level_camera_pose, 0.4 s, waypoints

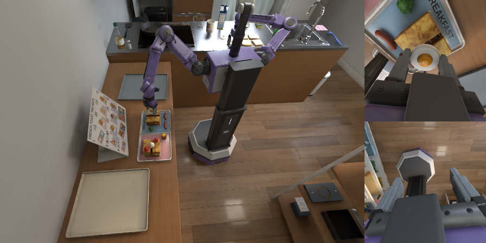R 457 766 1403, 0 100 0, 97 0 25, 94. L -195 930 787, 0 100 0, -75 0 67, 57. Base. Camera 1044, 2 80 60, 100 -2 0
R614691601500600500597500525094 L451733447500600500425500567057 B500500500

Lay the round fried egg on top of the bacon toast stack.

L452733446500600500425500566054
